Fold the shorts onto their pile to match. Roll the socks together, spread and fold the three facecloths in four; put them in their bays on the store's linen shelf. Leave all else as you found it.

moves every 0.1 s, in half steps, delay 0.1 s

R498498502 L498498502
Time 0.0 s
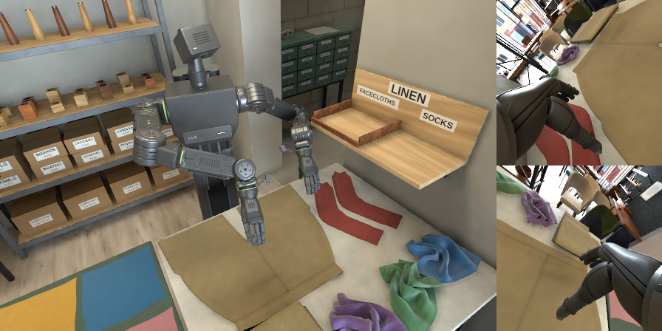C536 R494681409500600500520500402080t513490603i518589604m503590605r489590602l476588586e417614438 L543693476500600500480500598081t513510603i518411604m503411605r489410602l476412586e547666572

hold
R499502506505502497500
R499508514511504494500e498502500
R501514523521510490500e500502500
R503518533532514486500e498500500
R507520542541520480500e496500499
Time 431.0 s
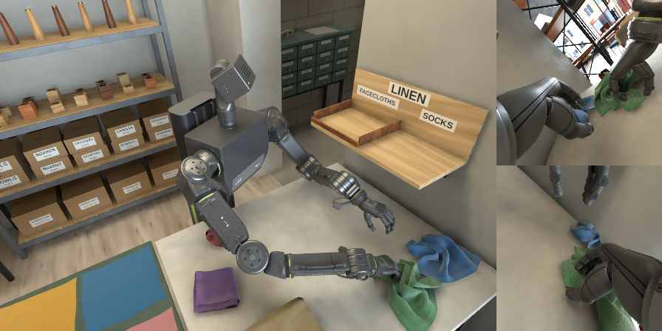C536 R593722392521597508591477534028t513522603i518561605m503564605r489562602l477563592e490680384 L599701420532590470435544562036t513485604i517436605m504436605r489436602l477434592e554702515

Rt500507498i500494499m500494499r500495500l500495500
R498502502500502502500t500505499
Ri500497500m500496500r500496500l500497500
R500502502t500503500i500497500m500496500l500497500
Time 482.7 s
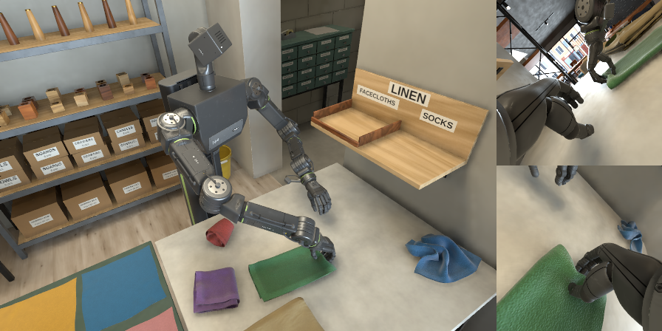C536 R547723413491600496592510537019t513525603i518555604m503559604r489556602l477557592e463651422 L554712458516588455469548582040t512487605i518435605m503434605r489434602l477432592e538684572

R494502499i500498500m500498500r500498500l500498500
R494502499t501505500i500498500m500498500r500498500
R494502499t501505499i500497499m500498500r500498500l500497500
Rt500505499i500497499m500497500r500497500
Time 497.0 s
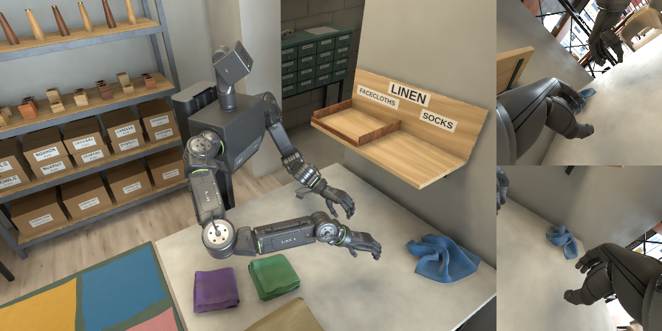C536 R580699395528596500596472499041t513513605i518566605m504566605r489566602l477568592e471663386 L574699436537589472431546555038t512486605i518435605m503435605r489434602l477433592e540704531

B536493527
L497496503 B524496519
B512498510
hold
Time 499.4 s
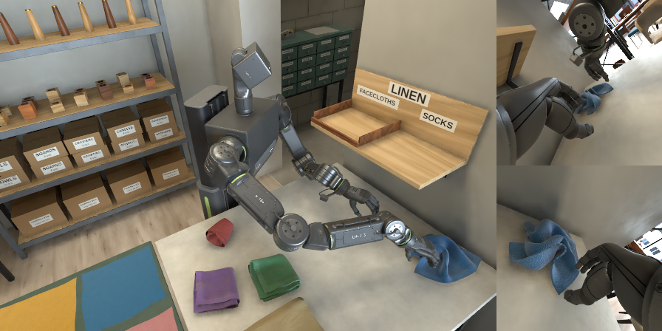C536 R623711395516599498597484480041t513513605i518566605m504566605r489566602l477568592e519666393 L592698435539589475426546549038t512486605i518435605m503435605r489434602l477433592e550704526

R517556498500510508500
R509546498501506506500
R502528500
hold
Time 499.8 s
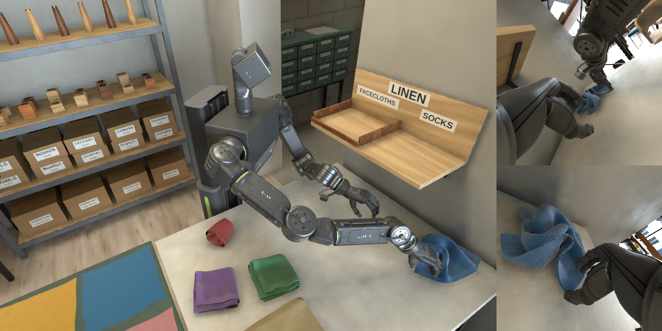C536 R627721395510599497596489474041t513513605i518566605m504566605r489566602l477568592e526667402 L592698435539589475426546549038t512486605i518435605m503435605r489434602l477433592e550704526

hold
hold
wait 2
R498500502
R498502502
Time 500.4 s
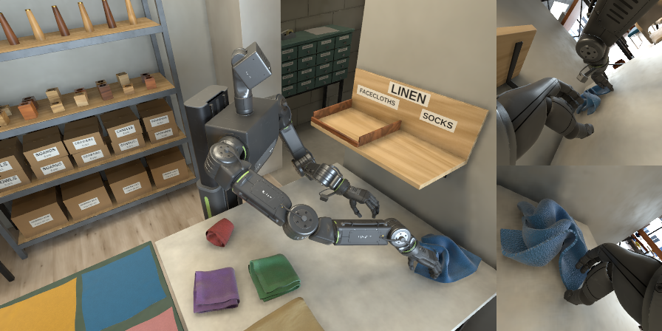C536 R627722395510599497596490473041t513513605i518566605m504566605r489566602l477568592e526667403 L592698435539589475426546549038t512486605i518435605m503435605r489434602l477433592e550704526

R500506502
R500506500
R500506500
hold
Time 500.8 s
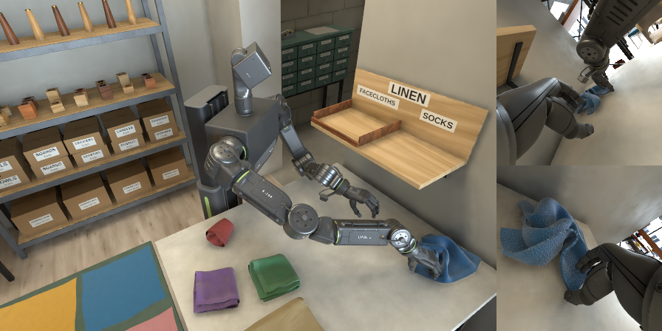C536 R627723394510599497596490473041t513512605i518566605m504566605r489566602l477568592e526667403 L591698435539588475426547549038t512486605i518435605m503435605r489434602l477433592e550704526

R498504502
hold
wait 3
Rt500502500i500499500r500496500l500496500
Rt500507500i500496500m500498500r500495500l500494500
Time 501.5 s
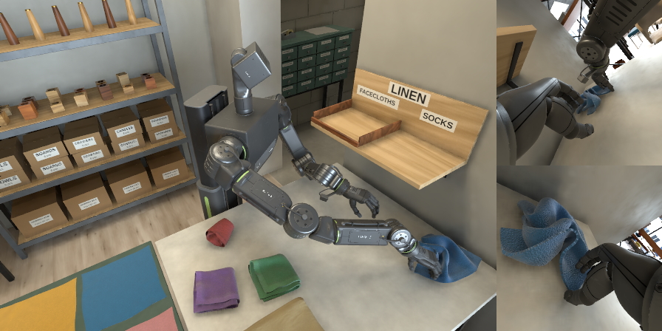C536 R627723395510599497596490473041t513512604i518566605m504566605r489566602l477567592e527667404 L592698435539589475426547549038t512486605i518435605m503435605r489434602l477433592e550704526

R498504502498500498500t500511499i500494500m500497500
Rt501513498i500494499m500496499r500497500l500497500
R498502502499500496500i500495499m500496499r500496500l500497500
R498502502499500496500t501509498i500495499m500495499r500495500l500496500
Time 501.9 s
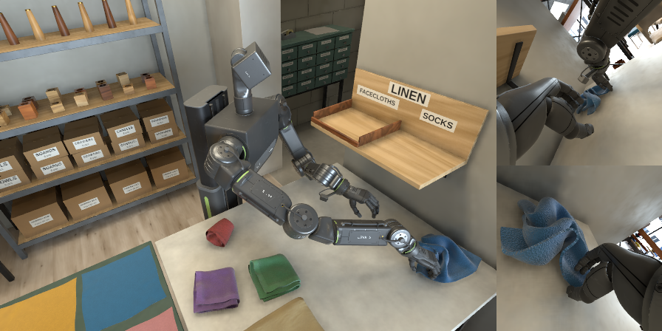C536 R627723395511599497596489473025t513523603i517560605m504562604r489560602l477562592e526668403 L592698435539589475426546549038t512486605i518435605m503435605r489434602l477433592e550704526

R498500502
R498500500t500505499i500496499m500497500r500497500l500497500
R498502502i500497500m500497500r500498500l500497500
Rt500503500i500497500r500498500l500497500
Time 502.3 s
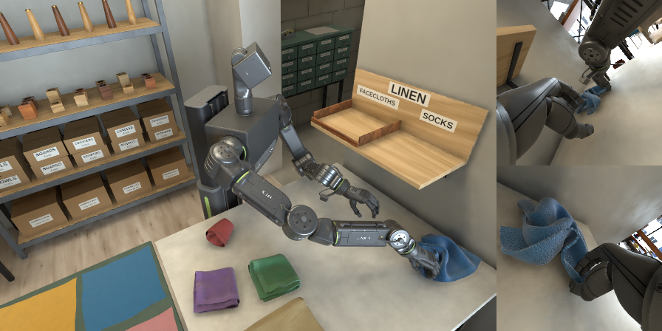C536 R627724394512599497596488473015t514529602i517556604m504559604r489556602l477558592e526668403 L592698435539589475426547549038t512486605i518435605m503435605r489434602l477433592e550704526

R498502502m500497500r500498500
Rt499500501r500497500l500498500
R498502502t499498501l500498500
R498504502t499496501r500498500l500498500
Ri500500501m500499501r500498500l500498500
Rt499495502i500501501
hold
R498504502t499495501m499500500r500502500l500502500
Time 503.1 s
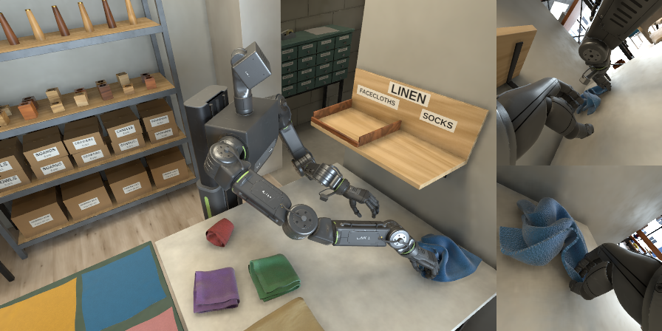C536 R627724394512599497596487473013t513529603i517554605m503556605r489552602l477554592e526668403 L592698435539589475426547549038t512486605i518435605m503435605r489434602l477433592e550704526

R498504502t499497501r500501500l500501500
Rt500501500i500498500m500499500r500499500l500499500
Rt500506499i500496499m500498500
Rt501507498i500495499m500497500
R496502501r500499500l500499500
R496502501t500505499i500496499m500497500r500499500l500498500
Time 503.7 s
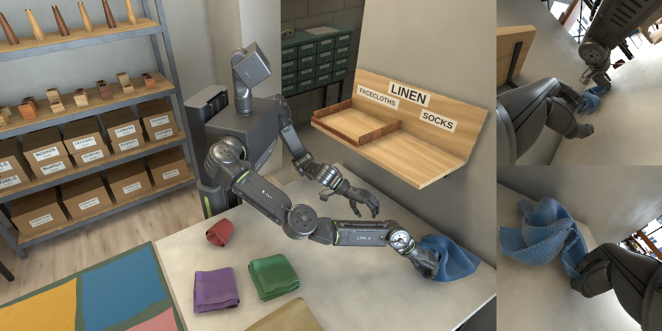C536 R628724394512599497596487473007t514534602i517552604m503554605r489551602l477552592e526668403 L592698435539589475426547549038t512486605i518435605m503435605r489434602l477433592e550704526

Rr500498500
R498504502t500504499i500496499
Ri500495499m500497499l500499500
Rr500499500
Rt500504499
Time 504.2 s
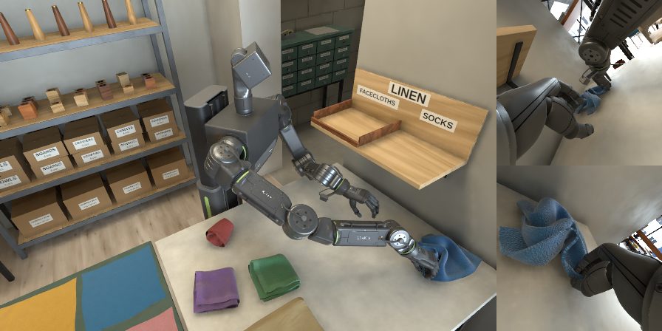C536 R627724394512599496596487473004t514535602i518551605m503553605r489549602l476550592e526668403 L592698435539589475426547549038t512486605i518435605m503435605r489434602l477433592e550704526

Rl500499500
Rr500499500
Rt500505498m500497500
Ri500495499
hold
Rr500499500l500499500
hold
R496504501t500506498m500497499
Ri500495498
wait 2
R490488500500496500500
R482472498498492498500
R470462496499488496500
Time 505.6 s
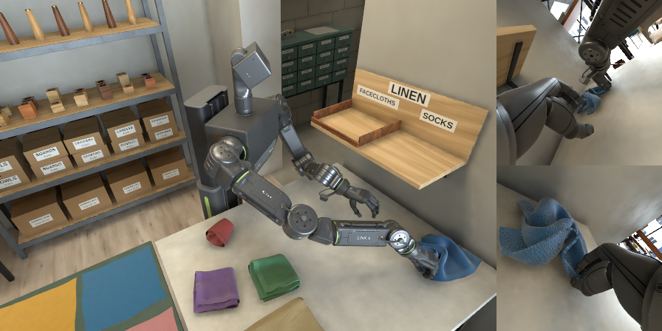C536 R627723394512599497596487474003t514535603i518550605m503551604r489547602l476548592e524668402 L592698435539589475426546549038t512486605i518435605m503435605r489434602l477433592e550704526

R460460493499486494500
R449470491499486494500
R441480489499488494500
R433486487499490494500
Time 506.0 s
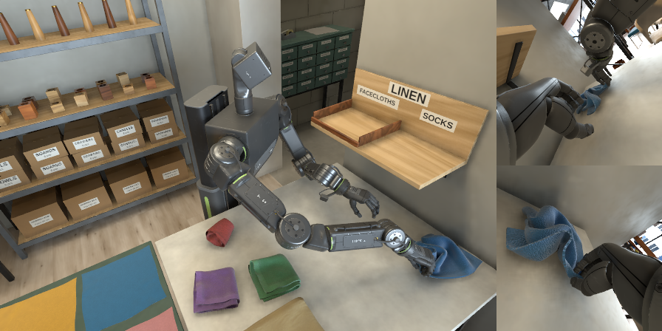C536 R621718393516599497597484481003t514535603i518550605m503550604r489547602l476548592e515670392 L592698435539589475426547549038t512486605i518435605m503435605r489434602l477433592e550704526

R429490488499490494500
R423492487499490494500
R419494486501490496500
R415496485501490496500
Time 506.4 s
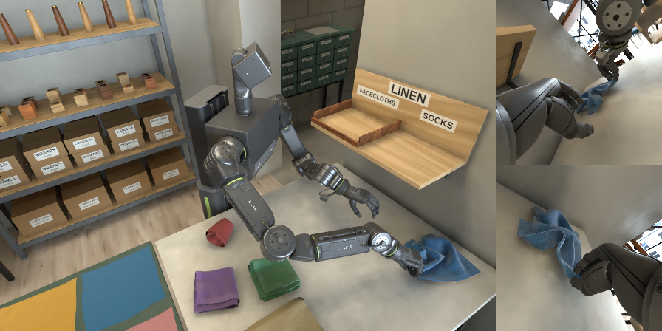C536 R610716391520598497597480487002t514535603i518551605m503550604r489547602l476548592e503671384 L592698435539589475426546549038t512486605i518435605m503435605r489434602l477433592e550704526

R416496484501490496500
R416498484499492496500
R419498484499492494500e420484464
R421498487e423482469
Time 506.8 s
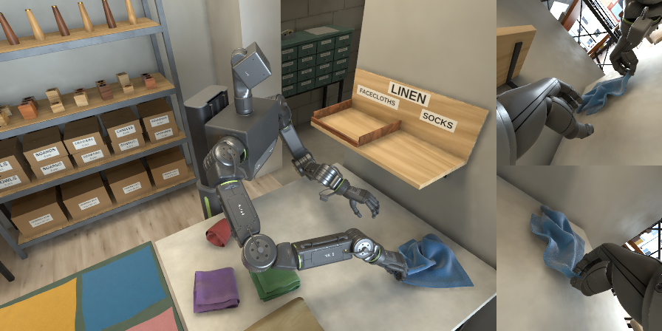C536 R597716388522597498597478492002t514535603i518551605m503550604r489547602l476548592e489671378 L592698435539589475426546549038t512486605i518435605m503435605r489434602l477433592e550704526

R423500487501496496500
R423498487
R423498485500498498500
R425498486
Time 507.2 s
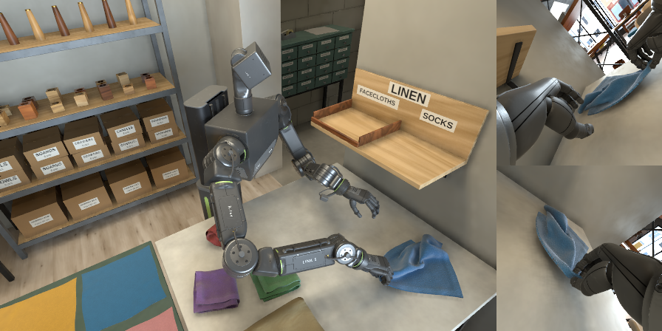C536 R585716385525597498597475493002t514535602i518551605m503550604r489547602l476548592e477668373 L592698435539589475426546549038t512486605i518435605m503435605r489434602l477433592e550704526

R425498486
R425500486500500498500
R425498486
R425500486
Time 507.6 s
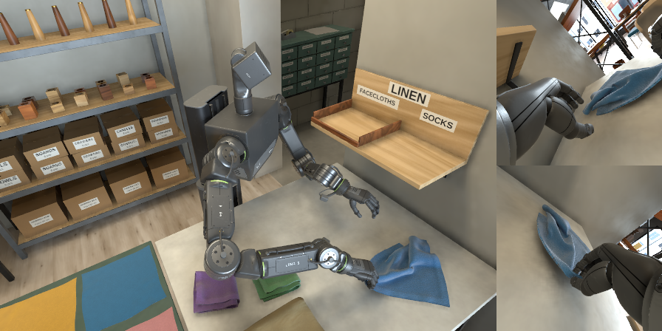C536 R574716383526597498596474494002t514535602i518551605m503550604r489547602l476548592e468665372 L592698435539589475426546549038t512486605i518435605m503435605r489434602l477433592e550704526

R427498486
R437500488500498498500
R451498491
hold
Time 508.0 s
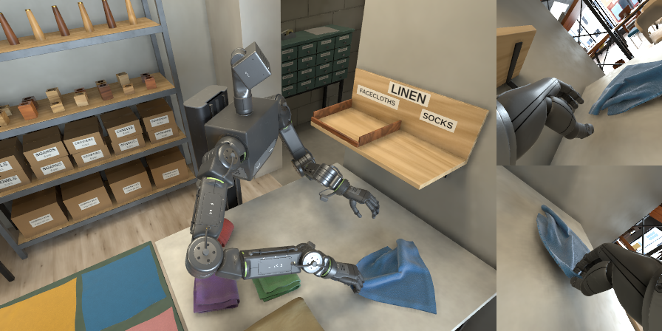C536 R562716380527596499596473494002t514535602i518551605m503550604r489547602l476548592e456659371 L592698435539589475426546549038t512486605i518435605m503435605r489434602l477433592e550704526

R485498501
hold
hold
hold
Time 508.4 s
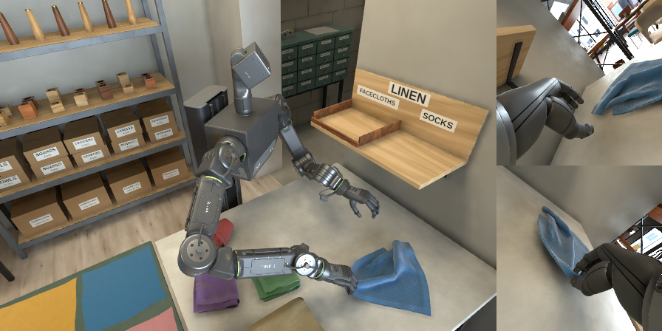C536 R559716380527596499596473494002t514535602i518551605m503550604r489547602l476548592e454658371 L592698435539589475426546549038t512486605i518435605m503435605r489434602l477433592e550704526

L505504495503504505500t500497500i500502500m500501500r500502500l500502500
L511510486508508510500t501492499i499504500m500502500r500505500l500504500
L520516474513514517500t500496500m500504500
L526520467516518522500t500496500m500502500r500505500l500505500
L529522463517522524500t499500500i500502500m500502500r500502500l500502500
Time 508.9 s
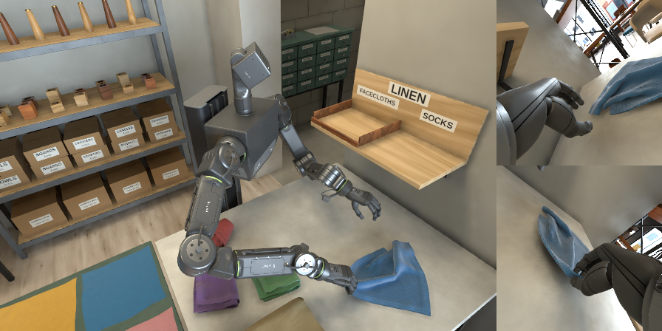C536 R559716380527596499596473494002t514535602i518551605m503550604r489547602l476548592e454658371 L593700432533592477426540555030t513481604i517439605m503438605r489439602l477437592e554701523

L529522461517522524500m500502500r500503500l500504500e552460466
L524518466516520520500t500496499i500503500e553460473
L520514476513514517500t500499500m500502500e547462482
L511508488t500499500m500501500
